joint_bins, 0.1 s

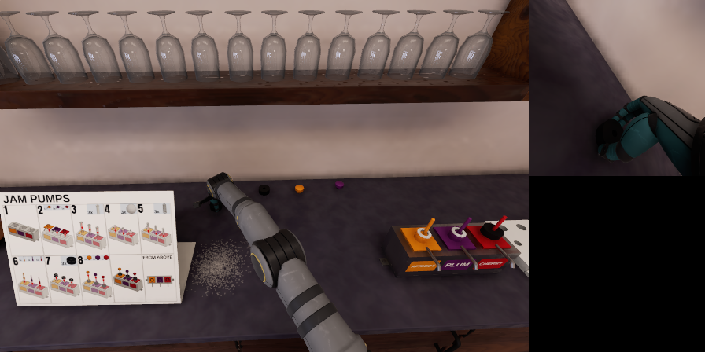R joints -28 71 0 35 -9 35 14, 666 313 17, 5 1 -100, 94 34 5, 38, tips 13 13 105, 17 63 105, 3 64 105. Torso joints 578. Base. Camera 26 156 662, 78 -3 -63, -4 -100 0

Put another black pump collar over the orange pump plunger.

128 128 128 128 128 128 128 73 128 128 128 128 128 128 128 128 128 128 128 128 128
